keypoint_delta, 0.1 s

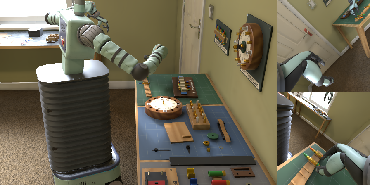R 54 710 1810, -25 97 -4, -13 0 99, 14, tips 13 21 104, 13 58 106, 5 37 62. L -262 550 2265, 0 100 1, -100 0 -3, 26, tips 13 -12 104, 13 -66 105, 5 -36 62. Base. Camera 753, 0 42 91, 100 1 0

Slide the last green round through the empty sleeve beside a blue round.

R498503498498501500500500509t500500500i500501500m500500500 L500500500496500500505500501t501500500i500500500m500500500 B500500500
